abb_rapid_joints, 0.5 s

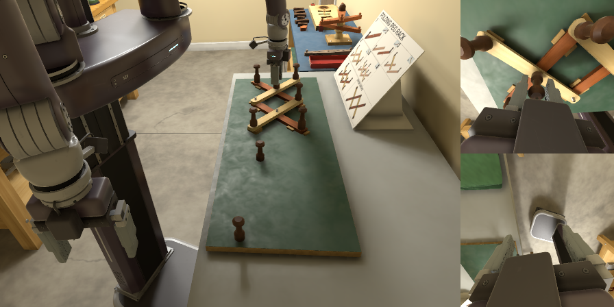R joints 40 21 37 116 0 5 22, 270 -362 228, 0 0 -100, -88 -47 0, 94. L joints 64 73 3 91 0 13 -61, 237 558 85, 0 0 -100, 5 -100 0, 35. Torso joints 952. Base. Camera 608 -536 633, -38 69 -61, 90 43 -7
T_ROB_R: MoveAbsJ [39.8,21.4,36.9,116.3,0.0,5.2,22.0], vmax, fine, tool0;
T_ROB_R: g_MoveTo 94.0;
T_ROB_L: MoveAbsJ [64.4,73.5,2.6,91.1,-0.3,12.6,-61.3], vmax, fine, tool0;
T_ROB_L: g_MoveTo 35.0;
Set_torso [952.1];
Set_base [0.0,0.0,0.0];

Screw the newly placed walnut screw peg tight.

T_ROB_L: MoveAbsJ [64.3,72.6,4.4,89.9,-0.8,13.1,6.5], vmax, fine, tool0;
